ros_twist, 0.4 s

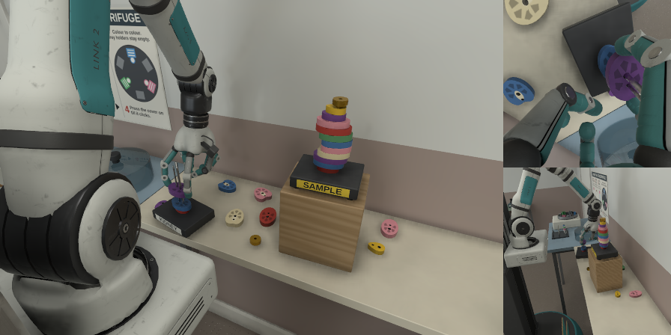R 438 142 94, -18 6 -98, -7 100 7, 54, tips 0 15 127, 59 -21 147, 36 52 147, -16 22 108, -26 -9 109. Camera -78 -296 523, 76 40 -51, 45 -89 -3

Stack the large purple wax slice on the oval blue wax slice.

twist: {linear: {x: -0.001, y: 0.000, z: -0.069}, angular: {x: 0.00, y: 0.00, z: 0.00}}
gripper: {position: 0.051}
thumb: {thumb_x: 0.000, thumb_y: 0.000, thumb_z: 0.000}
index: {index_x: 0.000, index_y: 0.000, index_z: 0.000}
middle: {middle_x: 0.000, middle_y: 0.000, middle_z: 0.000}
ring: {ring_x: 0.000, ring_y: 0.000, ring_z: 0.000}
little: {little_x: 0.000, little_y: 0.000, little_z: 0.000}
